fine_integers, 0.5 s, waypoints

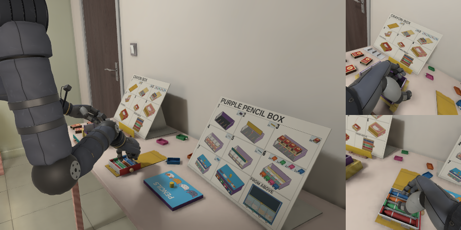R 464 -47 39, 10 42 -90, 97 -25 -1, 10, tips 15 29 125, 15 65 125, 6 43 74, -10 40 66, -21 39 59. L 519 201 136, 41 -71 -57, -87 -50 0, 46, tips 15 -16 124, 21 -77 125, 4 -77 125, -12 -78 122, -27 -80 109. Base. Camera -131 -782 506, 74 60 -29, 63 -77 0
46419,-4703,3860,-22289,-17228,-5029,1022,1535,2905,12472,1513,6538,12550,596,4317,7392,-981,4042,6583,-2097,3932,5933,51934,20090,13562,21091,-12157,10996,4594,1523,-1635,12428,2098,-7718,12523,406,-7739,12493,-1245,-7777,12168,-2741,-8008,10930,0,0,0

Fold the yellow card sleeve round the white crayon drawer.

46449,-4686,4421,-22283,-17237,-5040,970,1521,2837,12394,1491,6428,12549,582,4337,7327,-986,3980,6545,-2068,3948,5942,51939,20089,13557,21092,-12158,10996,5241,1523,-435,12628,1899,-9118,12723,406,-5739,11293,-1245,-6377,11568,-2641,-7308,10830,19,0,-3
